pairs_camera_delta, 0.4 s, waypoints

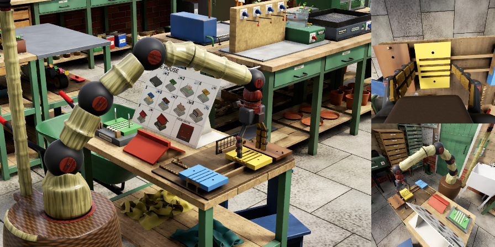R 244 103 2140, 0 93 36, -75 24 -62, 106. Base. Camera 952, -1 -93 -37

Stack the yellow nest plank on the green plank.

position x=-4 y=+19 z=+11 rotation rx=+0.0 ry=+0.0 rz=+0.0 | base forward=+0 left=+0 turn_left=+0.0
